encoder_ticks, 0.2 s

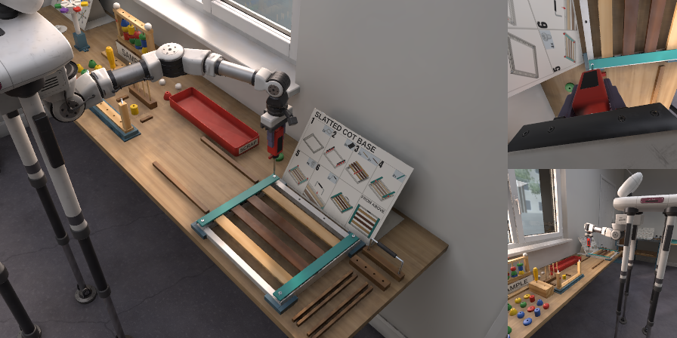R joints 7 97 98 60 80 86 18, 768 -397 218, 0 -1 -100, -100 -9 0, 42. Torso joints 659. Base. Camera -177 -1327 1310, 49 54 -68, 74 -67 0
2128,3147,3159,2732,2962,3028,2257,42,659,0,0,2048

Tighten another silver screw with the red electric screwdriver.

2128,3149,3158,2733,2962,3029,2256,32,659,0,0,2048
